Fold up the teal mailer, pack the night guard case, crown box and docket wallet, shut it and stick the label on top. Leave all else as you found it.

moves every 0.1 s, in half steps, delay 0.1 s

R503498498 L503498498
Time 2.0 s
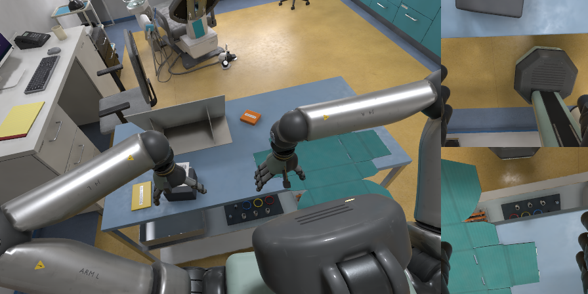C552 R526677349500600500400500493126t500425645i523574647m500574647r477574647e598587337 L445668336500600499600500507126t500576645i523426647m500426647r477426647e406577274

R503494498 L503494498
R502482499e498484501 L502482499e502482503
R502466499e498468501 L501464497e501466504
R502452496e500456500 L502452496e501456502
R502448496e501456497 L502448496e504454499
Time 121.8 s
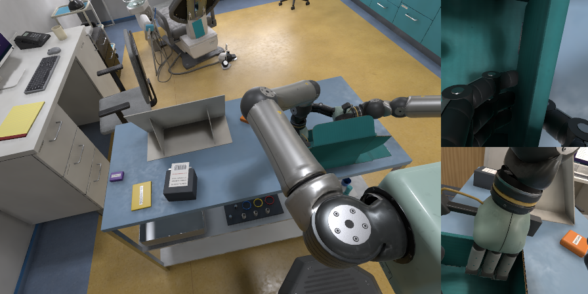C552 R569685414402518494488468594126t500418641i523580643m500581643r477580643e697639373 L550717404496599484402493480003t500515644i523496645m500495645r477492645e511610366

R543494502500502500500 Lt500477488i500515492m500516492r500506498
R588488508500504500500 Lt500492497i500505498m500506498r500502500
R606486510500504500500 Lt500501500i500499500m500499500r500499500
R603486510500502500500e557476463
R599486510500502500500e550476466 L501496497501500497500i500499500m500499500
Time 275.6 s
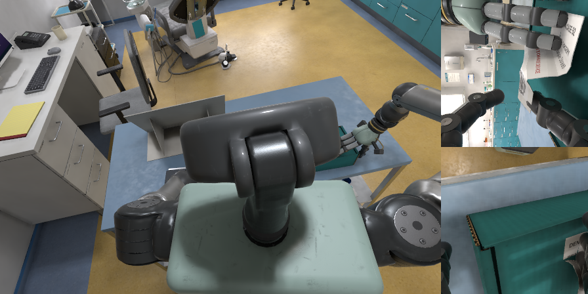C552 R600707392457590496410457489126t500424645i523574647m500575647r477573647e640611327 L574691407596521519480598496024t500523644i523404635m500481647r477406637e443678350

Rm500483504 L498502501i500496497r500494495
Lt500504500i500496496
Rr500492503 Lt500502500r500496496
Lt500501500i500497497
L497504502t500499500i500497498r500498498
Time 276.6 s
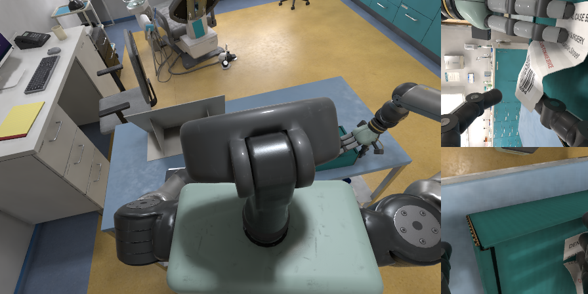C552 R600707392457590496410457489126t500424645i523574646m500574646r477574647e640611327 L574690410596521519479598496028t500525645i523397629m500480647r477401632e443677351

Rm500485505 L496494529t500497500
L491494530t500497500
L485496532r500496496
L483496531t500499500
L479496533t500501500
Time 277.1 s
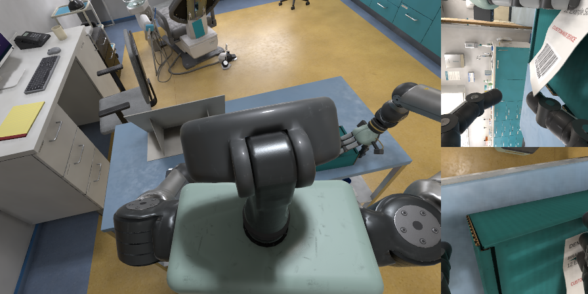C552 R600707392457590496410457489126t500424645i523574646m500574646r477574646e640611327 L572689418596521519479598496024t500521645i523397629m500480647r477401633e445674355

L478498532
L482498524r500496496
L491500511
hold
hold
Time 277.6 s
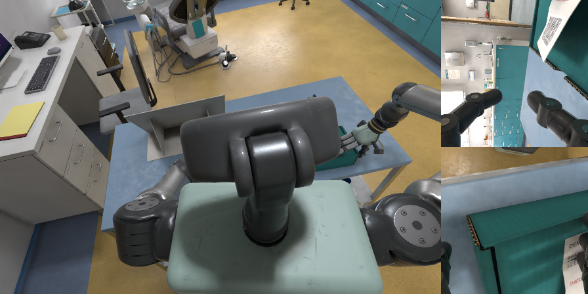C552 R600707392457590495410457489126t500424645i523574646m500574646r477574646e640611327 L568688425596521519479598496025t500522645i523397629m500480647r477402633e445670358

Rm500485506 L499498498r500496496
L497498495492496503500
Ri500486505 L491500487481492511500
Rm500485505 L488500479473488514500
L486500480471486515500r500496496
L486500480471486515500
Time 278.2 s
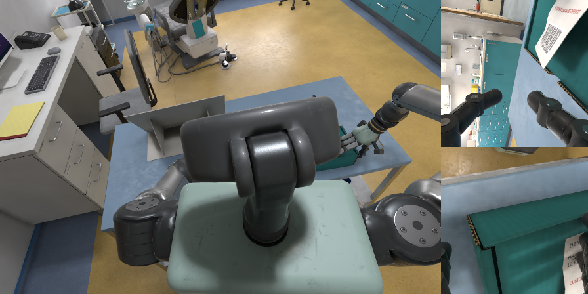C552 R601707392457590496410457489126t500424645i523574646m500574647r477574646e640611327 L566688422593529522474595483025t500522645i523397629m500480647r477402633e443671357

Rr500494503 L488498482471486515500
Rm500485504 L488500479471486515500
L490498478472486516500r500496496
L489498481472486516500
L489500481471486515500
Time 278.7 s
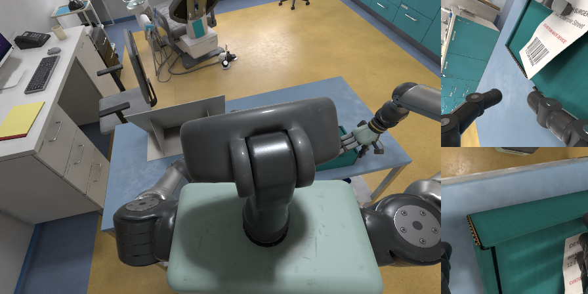C552 R600707392457590496410457489126t500424645i523574647m500574647r477574647e640611327 L563689417584548523466582454025t500522645i523397629m500480647r477402634e443670357

L489502481471486515500
Rm500486504 L489500481471488515500r500496496
Ri500486504 L492508484476490511500
Rr500494502 L493520490484494508500
L495528493492496506500
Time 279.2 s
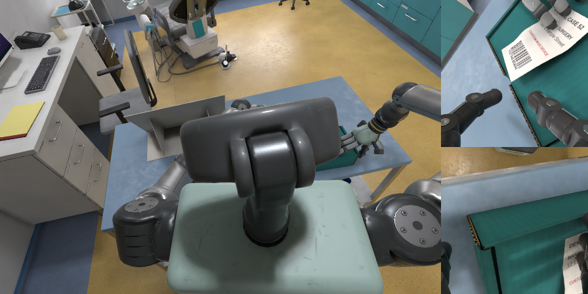C552 R600707392457590496410457489126t500424645i523574647m500574647r477574647e640611327 L560690412575563519464564432025t500522645i523397629m500480647r477403634e447667360

L499530498497498502500r500496497
L499528498
Rr500494502 L499522498
L497522499r500496496
Ri500486505 L498526501
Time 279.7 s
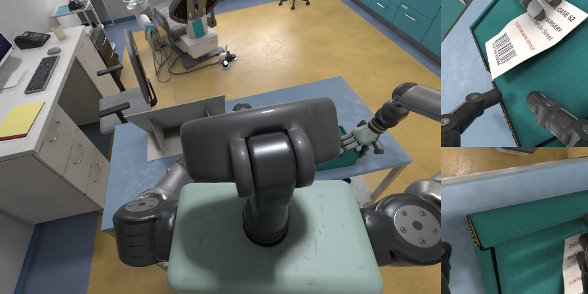C552 R600707392457590496410457489126t500424645i523574646m500574646r477574647e640611327 L560697411573567517463559428024t500521645i523397629m500480647r477401632e448668359

L498526504r500496497
Lt500508503
Lt500511504
Rm500487505 Lt500513504
Lt500515505
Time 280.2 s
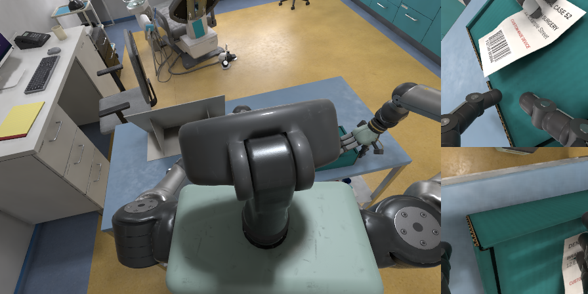C552 R600707392457590496410457489126t500424645i523574647m500573647r477573647e640611327 L560699410573566517464559428017t500514642i523397629m500480647r477398629e448669358

R495518503m500487505r500495502 Lt500516505
R485516517r500495501 Lt500517505
R480516531m500488504 Lt500519505
R481516540 Lt500520506
R487516541m500489503r500498501 Lt500521506
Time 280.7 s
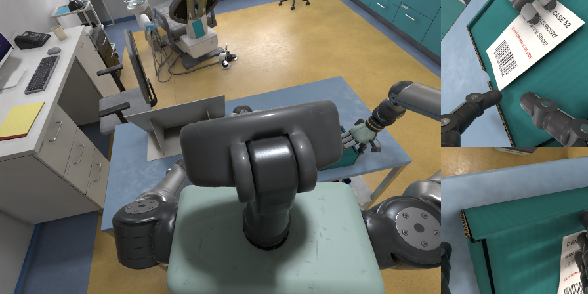C552 R598707395458590495410457488126t500424645i523572647m500572648r477572647e638611330 L560699411573566518464559428018t500515642i523397629m500480647r477397629e448669359

R494516538i500488504r500499501 Lt500522506
R498516540i500489503m500490503 Lt500523505
R497516541r500499501e473498535 Lt500524505
R497516541e469496536 Lt500525505
R498516540m500490503 Lt500526505
